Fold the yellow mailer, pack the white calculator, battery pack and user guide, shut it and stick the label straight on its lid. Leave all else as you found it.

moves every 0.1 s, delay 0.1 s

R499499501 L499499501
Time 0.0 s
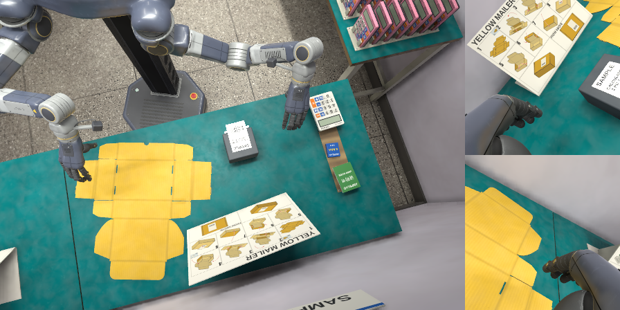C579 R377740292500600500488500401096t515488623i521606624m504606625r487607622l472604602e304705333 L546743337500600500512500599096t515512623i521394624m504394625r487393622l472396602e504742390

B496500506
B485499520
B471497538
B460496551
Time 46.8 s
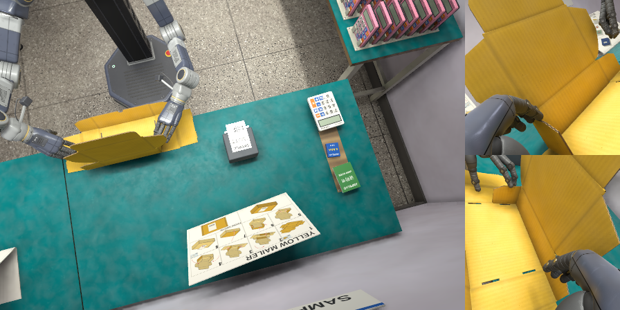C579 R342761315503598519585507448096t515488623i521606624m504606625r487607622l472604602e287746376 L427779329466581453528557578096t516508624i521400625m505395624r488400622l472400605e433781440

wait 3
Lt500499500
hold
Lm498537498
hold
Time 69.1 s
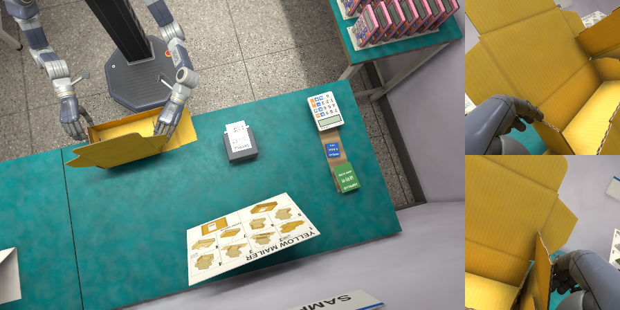C579 R359767328529584454507450413060t512515624i519598625m504582625r488586622l473588609e293783415 L426779329466581453528557577093t515506625i521400626m504395624r488400622l472400605e433781440

R513503500501485510500t502500500
R512504501501485509500e487487483
R511505501503485508500t501501500
R510505501505486508500
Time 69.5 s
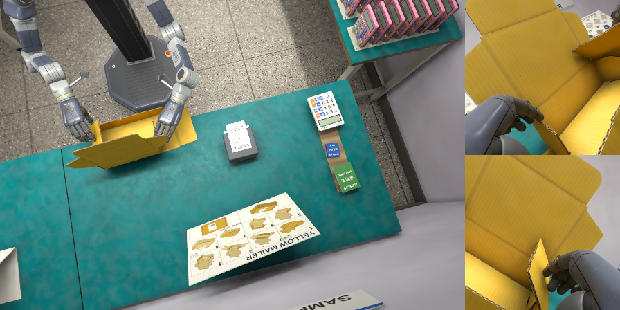C579 R362767328525588460531454417063t514513624i519599625m503583625r488586622l473588609e288779408 L427779329466581452528557578092t515506625i521401626m504395624r488400622l472400605e433781440

R509506500507488508500t501501500
R510507499508489508500i501500500m501500501 Li500501500
R509507499509491509500
R508508499510492509500
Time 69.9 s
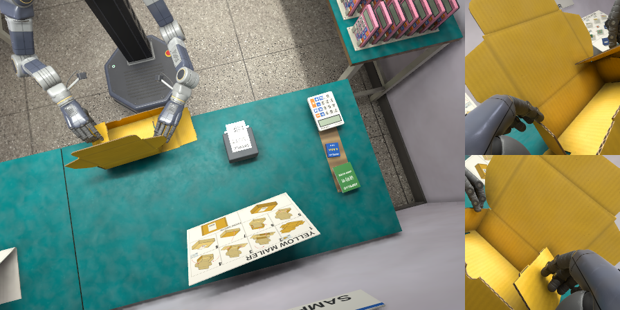C579 R365769328521594472550465421064t514512624i521598625m503583624r488586622l473588609e285771398 L427779329466581452528557578092t515506625i521402626m504395624r488400622l472400605e433781440

R506507499508494507500 Li500501500
hold
Li500500499
hold
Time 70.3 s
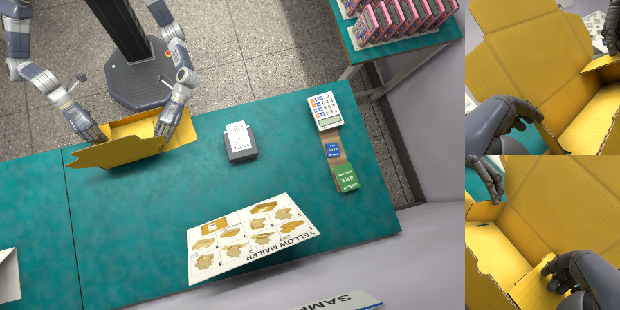C579 R366770329514597482559477422064t515512624i521599625m503583625r488586622l473588609e285765391 L427779329466581452528557578092t515506625i521402626m504395624r488400622l472400605e433781440

hold
R498503495506494505500t501500500m501501500r500501500l500501500
R495501490511489509500t500493501m501507501r500506500l500505499 Li500499501
R495498489512488511500t499486500m500513501r500511500l500507498
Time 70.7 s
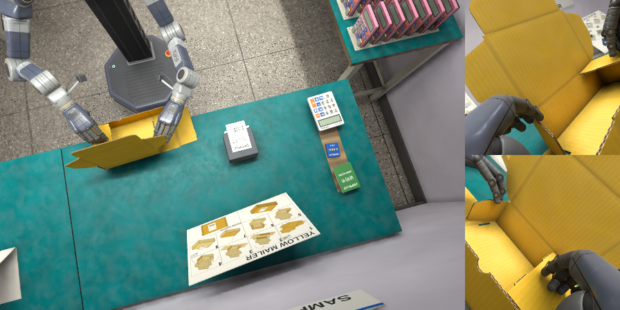C579 R366770328512598485562481424065t516511625i521599625m504583625r488586622l473588609e285763389 L427779329466581452528557578093t515506625i521401625m504394624r488400622l472400605e433781440

R496497491512488511500t498486500m499514501r500511500l500508497
R497497492510486510500t499490499m499514500l500506497
R498498493508485509500t500496499m499511500
R499499493506483507500m500509500
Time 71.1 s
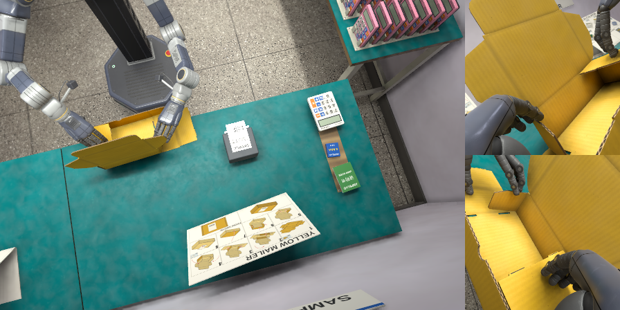C579 R364768325498600501577502436086t515496625i521599625m504595625r488598622l473597606e288751379 L427779329466581453528557578093t515506625i521400626m504394624r488400622l472400605e433781440

R499500493504483505500
R499502495502489503500
hold
Rm500502500
